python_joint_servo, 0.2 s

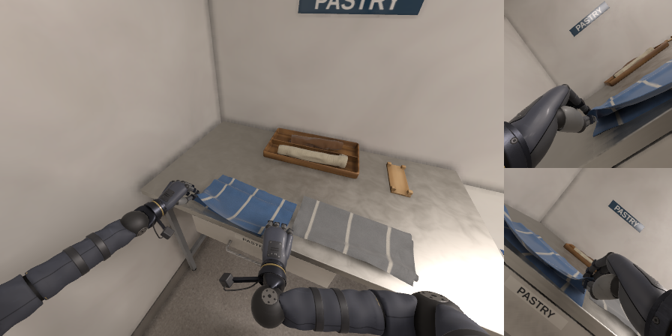R joints 45 17 -97 112 -37 -99 90, 470 20 905, 67 -3 -74, 74 2 67, 0, tips 18 50 121, 21 64 124, 5 50 126, -12 54 121, -27 56 109. L joints 1 56 -21 99 35 3 18, 576 319 909, 67 -26 -70, -66 24 -71, 0, tips 16 -42 124, 17 -51 125, 6 -45 63, -10 -43 56, -22 -42 51. Torso joints 728. Base. Head 11 40. Camera 134 17 1449, 75 15 -64, 20 -98 0
right.servo_j([0.777, 0.291, -1.690, 1.956, -0.644, -1.724, 1.575])
right.gripper.move(0.000)
right.move_thumb(0.018, 0.050, 0.121)
right.move_index(0.021, 0.064, 0.124)
right.move_middle(0.005, 0.050, 0.126)
right.move_ring(-0.012, 0.054, 0.121)
right.move_little(-0.027, 0.056, 0.109)
left.servo_j([0.023, 0.984, -0.369, 1.734, 0.613, 0.058, 0.317])
left.gripper.move(0.000)
left.move_thumb(0.016, -0.042, 0.124)
left.move_index(0.017, -0.051, 0.125)
left.move_middle(0.006, -0.045, 0.063)
left.move_ring(-0.010, -0.043, 0.056)
left.move_little(-0.022, -0.042, 0.051)
torso.move(0.728)
base.move(0.000, 0.000, 0.000)
head.move(0.200, 0.699)

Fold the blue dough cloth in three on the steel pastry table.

right.servo_j([0.818, 0.323, -1.634, 2.001, -0.592, -1.681, 1.548])
right.move_thumb(0.018, 0.069, 0.111)
right.move_index(0.021, 0.055, 0.122)
right.move_middle(0.005, 0.041, 0.121)
left.servo_j([0.061, 1.016, -0.362, 1.781, 0.631, -0.027, 0.336])
left.move_thumb(0.019, -0.071, 0.109)
left.move_index(0.023, -0.022, 0.109)
left.move_ring(-0.011, -0.043, 0.056)
left.move_little(-0.021, -0.041, 0.051)
head.move(0.198, 0.700)
